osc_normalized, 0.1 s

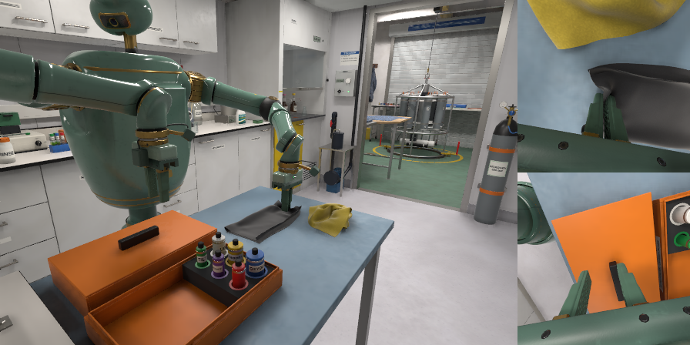R 363 -186 150, -1 -1 -100, 100 -10 -1, 37. L 499 192 14, 0 -6 -100, -7 -100 6, 4. Base. Camera 906 -574 391, -53 79 -29, 83 56 0

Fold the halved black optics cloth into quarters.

[0.000, 0.000, 0.000, 0.000, 0.000, 0.000, 0.32, -0.009, -0.002, 0.006, 0.000, 0.000, 0.000, 0.93, 0.000, 0.000, 0.000]
